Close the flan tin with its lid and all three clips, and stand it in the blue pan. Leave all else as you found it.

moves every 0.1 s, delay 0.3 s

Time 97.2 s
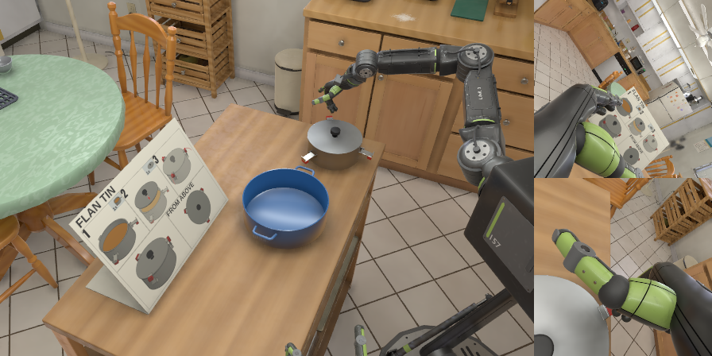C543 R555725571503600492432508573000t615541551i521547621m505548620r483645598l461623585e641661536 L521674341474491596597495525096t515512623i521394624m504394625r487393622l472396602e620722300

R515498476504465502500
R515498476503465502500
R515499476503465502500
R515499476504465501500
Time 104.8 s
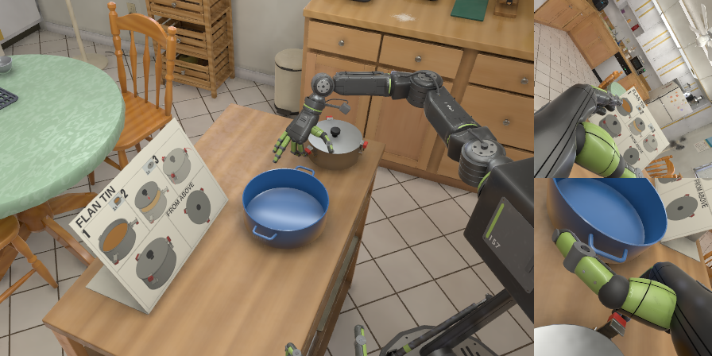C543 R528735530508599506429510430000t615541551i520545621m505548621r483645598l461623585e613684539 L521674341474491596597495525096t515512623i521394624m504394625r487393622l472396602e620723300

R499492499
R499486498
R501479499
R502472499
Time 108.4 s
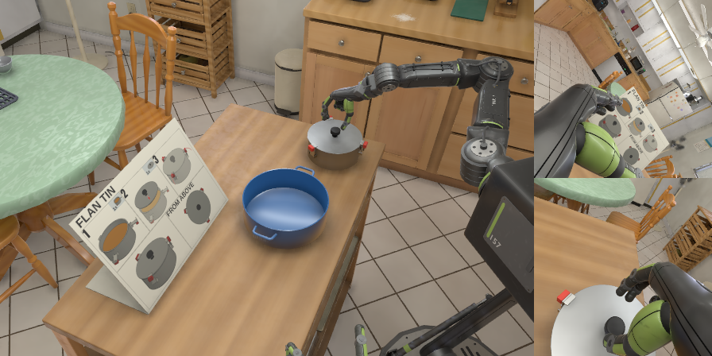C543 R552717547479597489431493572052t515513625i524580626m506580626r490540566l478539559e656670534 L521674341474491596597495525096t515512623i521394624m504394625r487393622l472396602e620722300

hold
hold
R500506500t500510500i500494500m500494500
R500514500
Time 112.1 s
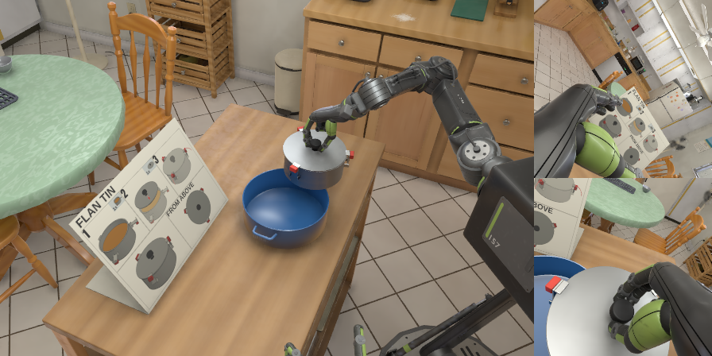C543 R530702497481597485420494560020t516530624i524567625m506563624r490543556l478542551e619673539 L521674341474491596597495526096t515512623i521394624m504394625r487393622l472396602e620722300

R498493493
R501493498500499501500
R503494499
R503495499500500500500
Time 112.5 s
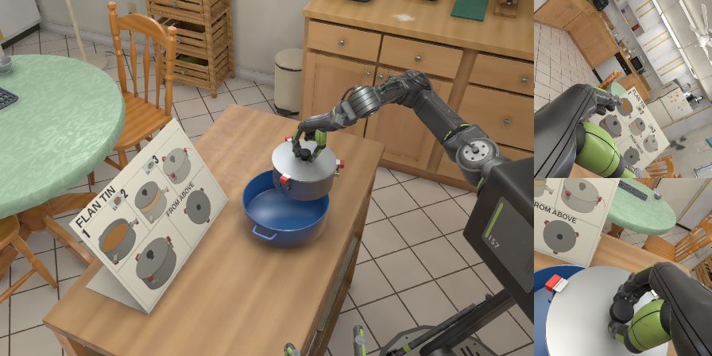C543 R524702489481597483417494556020t516530624i524567625m506563624r490543556l478542551e603682537 L521675341474491596597495526096t515512623i521394624m504394625r487393622l472396602e620723299

hold
hold
hold
hold
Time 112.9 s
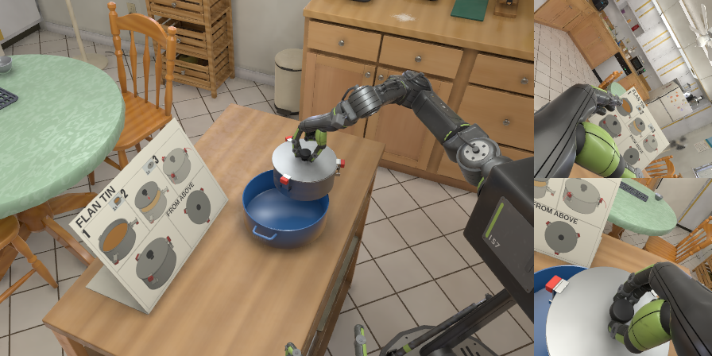C543 R524702488481597483417494555020t516530624i524567625m506563624r490543556l478542551e603682536 L521674341474491596597495526096t515512623i521394624m504394625r487393622l472396602e620723299

R497495496
R491495490
R483496482
R478498477e460522479
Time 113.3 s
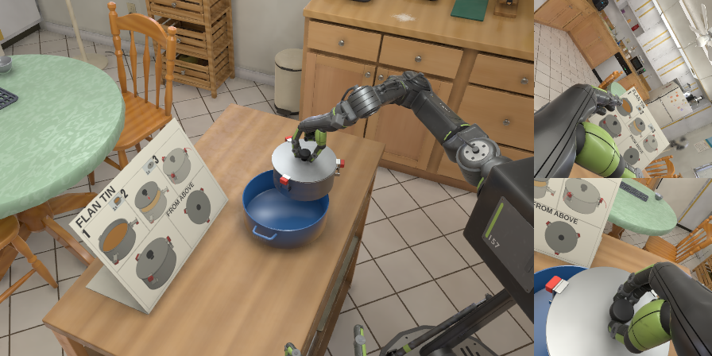C543 R524702488481597483417494555020t516530624i524567625m506563624r490543556l478542551e603682536 L521674341474491596597495525096t515512623i521394624m504394625r487393622l472396602e620723300

R479506478t503524491i498484495
R484514482
R493523490
R500529497
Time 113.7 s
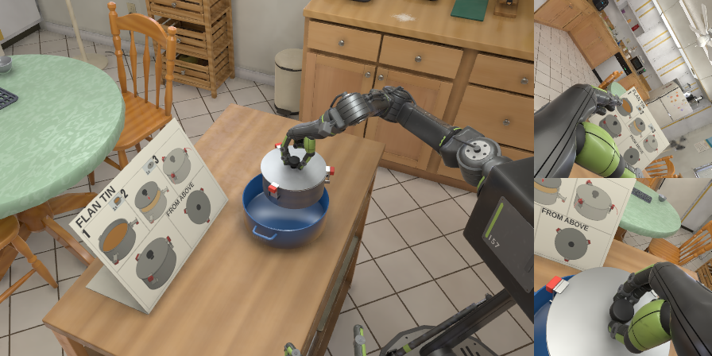C543 R515704481482597483417494555020t516530624i524567625m506563624r490543556l478542551e589691530 L520675341474491596597495526096t515512623i521394624m504394625r487393622l472396602e620723300

R503530501
R503528501
R502521500
R502513499
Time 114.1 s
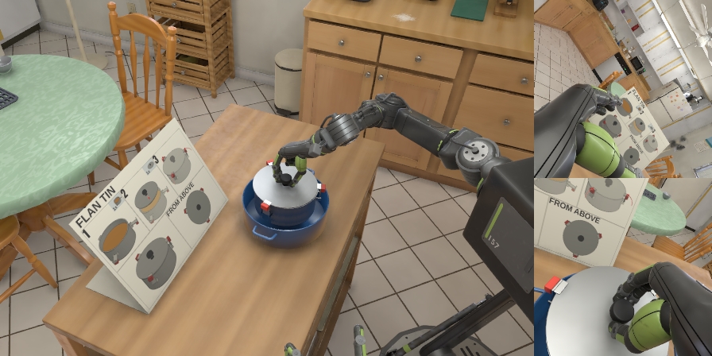C543 R511716477482597483417494555020t515530623i525566625m506563624r490543556l478542551e586695528 L521674341474491596597495525096t515512623i521394624m504394625r487393622l472396602e620723299

R502507499
R502504500
R503500500
hold
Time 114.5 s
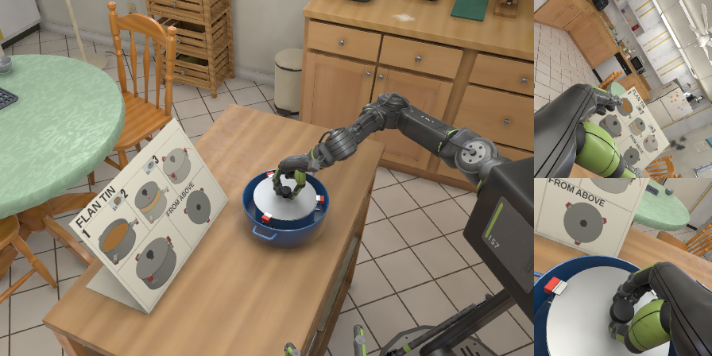C543 R511727477481597483417494555020t515530623i524566625m506563624r490543556l478542551e590696530 L521675341474491596597495525096t515512623i521394624m504394625r487393622l472396602e620723299

hold
hold
R501501499t503518494i497488496m500494497
R501500499t501506498i499496499m500498499
Rt500499500i500501500m500501500
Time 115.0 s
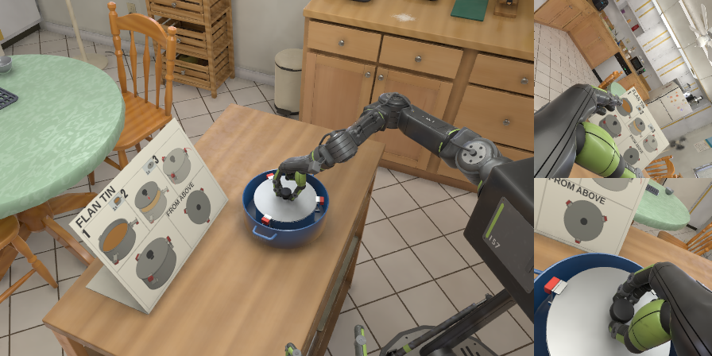C543 R511728477481597483417493555019t515530623i525566625m506563624r490543556l478542551e590696530 L521674341474491596597495525096t515512623i521394624m504394625r487393622l472396602e620723299

R501498500t500496500i501503500m500503500
R501491500t500495500i500505500m500505500
R502481499t500489501i500509500m500511501r500498503l500499504
R502467497t500489501i499506500m500510501r501497504l500499503
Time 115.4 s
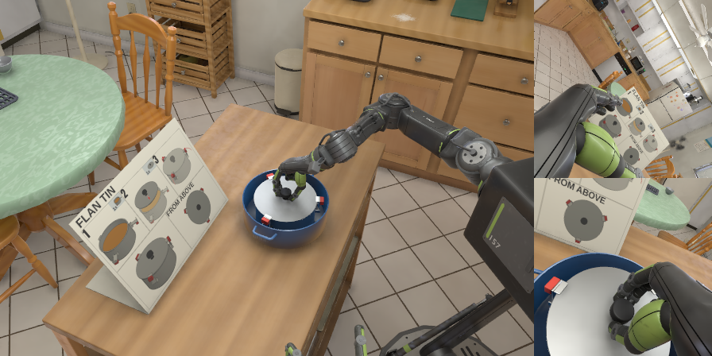C543 R511728477481597483417494555022t515529623i524568625m506564624r490543556l478542551e590696530 L521674341474491596597495525096t515512623i521394624m504394625r487393622l472396602e620723300

R503459494t500494501i499502500m500506501r500499505l501498506
R504460482t500499500r500500503l500500503
R507466470m501499500r500500502l500500503
R509473460r500500502l500500502e463502468
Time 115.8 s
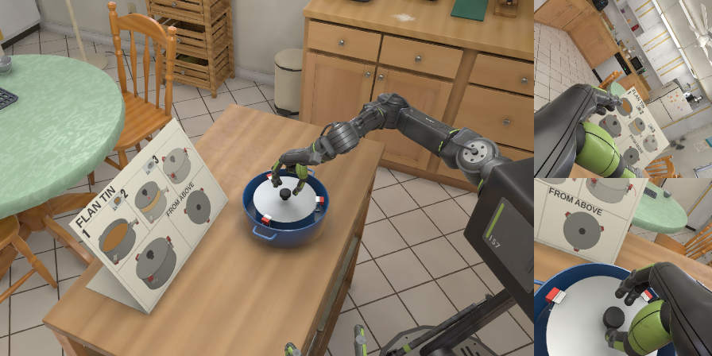C543 R511718477481597483417493555043t515518624i524576625m506575625r490540559l478540554e588696529 L521674341474491596597495525096t515512623i521394624m504394625r487393622l472396602e620723300

R510480456m500499500r500500502e467494471
R508486464r500500502e475489476
R507489474r500500502l501500501e483487482
R506491478r500500502e487487486
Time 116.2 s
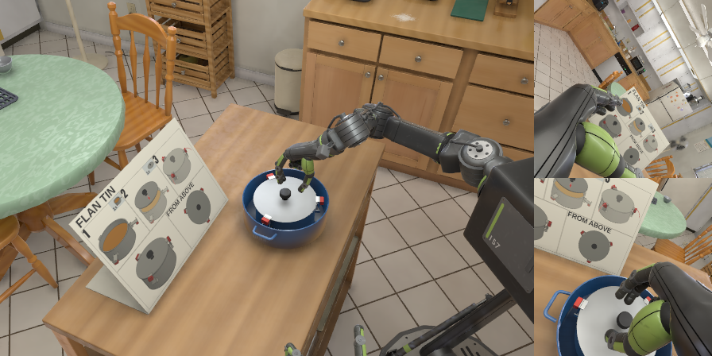C543 R514705463481597483417493555042t515518624i524575625m507575625r490541563l478540558e575697519 L521675341474491596597495526096t515512623i521394624m504394625r487393622l472396602e620723300

R505492479e487489484
R505492481l500499501e489488486
R505493483e492487490
R503495489e495491493
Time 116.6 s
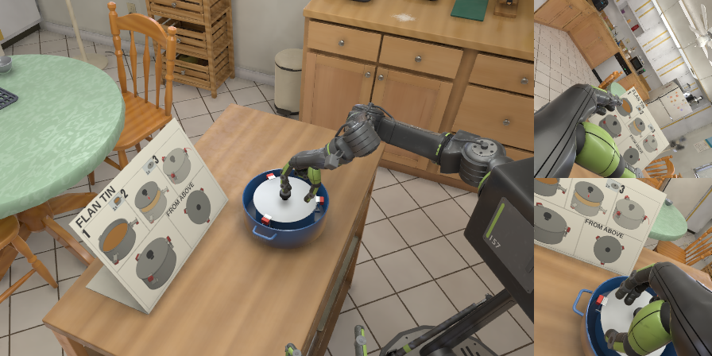C543 R516701451481597483417493555041t515518624i524575625m506575625r490541565l479540559e567692510 L521674341474491596597495525096t515512623i521394624m504394625r487393622l472396602e620722300

Re498497497
hold
hold
hold
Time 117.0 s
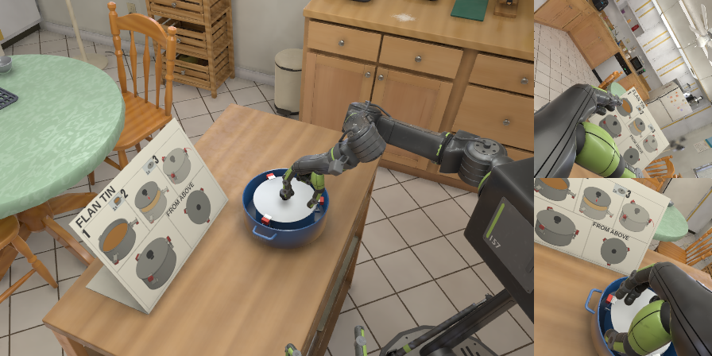C543 R517699445481597483417493556041t515518624i524575625m506575625r490541566l478539560e563687506 L521674340474491596597495526096t515512623i521394624m504394625r487393622l472396602e620722300

hold
hold
hold
hold
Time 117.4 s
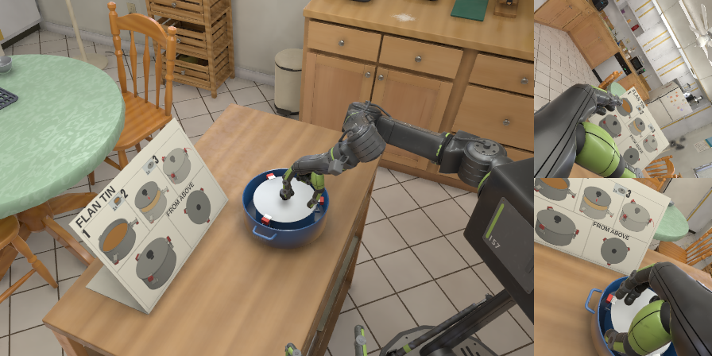C543 R517699445481597483417494555041t515518624i524575625m506575625r490541566l478539560e563687506 L521674341474491596597495525096t515512623i521394624m504394625r487393622l472396602e620723299

hold
hold
hold
hold
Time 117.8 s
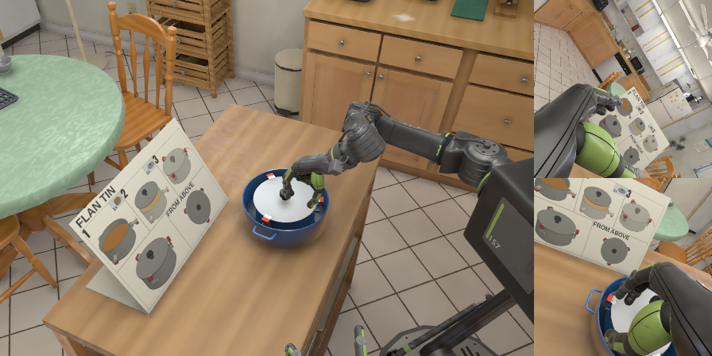C543 R517699445481597483417494555041t515518624i524575625m506575625r490541566l478539560e563687506 L521674340474491596597495525096t515512623i521394624m504394625r487393622l472396602e620723299

hold
hold
hold
hold
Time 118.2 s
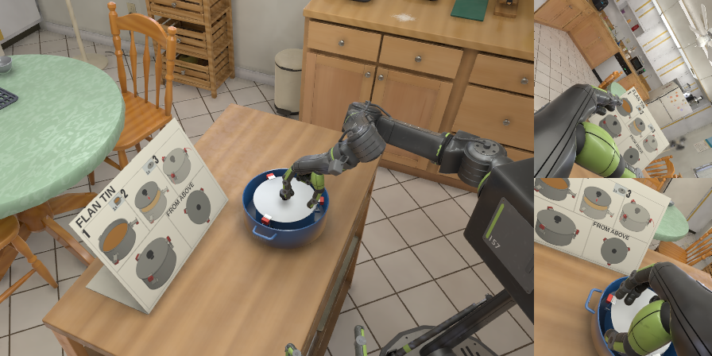C543 R517699445481597483417494555041t515518624i524575625m506575625r490541566l478539560e563687506 L521674340474491596597495525096t515512623i521394624m504394625r487393622l472396602e620723299

done
